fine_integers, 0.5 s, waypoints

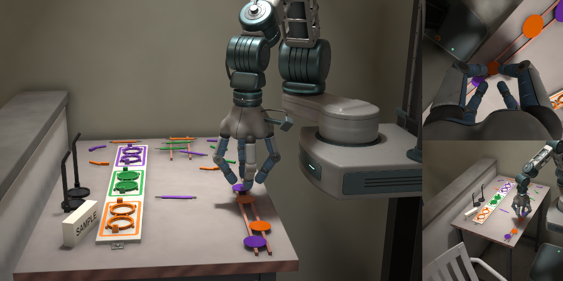R 337 148 62, 0 0 -100, 100 -4 0, 37, tips 0 -28 158, 28 0 158, 0 28 157, -28 0 157. Base. Camera 540 1222 494, -11 -94 -31, -99 12 0
33735,14818,6196,22613,21779,10,3659,0,-2797,15765,2778,0,15752,0,2762,15744,-2778,0,15738,0,0,0

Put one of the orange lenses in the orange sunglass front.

33809,14878,2349,22626,21753,6,3662,0,-2802,15762,2789,0,15747,0,2774,15740,-2791,0,15734,14,0,0
